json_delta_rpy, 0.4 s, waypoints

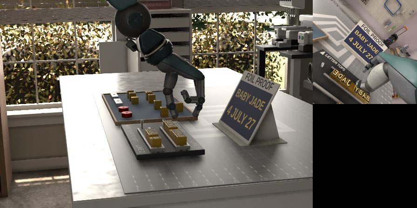R 76 -631 80, 0 0 -100, 0 -100 0, 18, tips 15 24 124, 16 70 125, 6 43 74. Base. Camera -1017 -364 348, 96 -18 -22, -19 -98 -2

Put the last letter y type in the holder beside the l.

{"arm": {"position": {"x": -0.1, "y": 0.2, "z": 0.0}, "rotation": {"roll": -0.1, "pitch": 0.0, "yaw": 0.0}, "thumb": {"thumb_x": 0.0, "thumb_y": 0.1, "thumb_z": 0.0}, "index": {"index_x": -0.1, "index_y": -0.1, "index_z": 0.0}, "middle": {"middle_x": -0.1, "middle_y": 0.1, "middle_z": 0.2}}, "base": {"forward": 32.9, "left": 0.0, "turn_left": 0.0}}
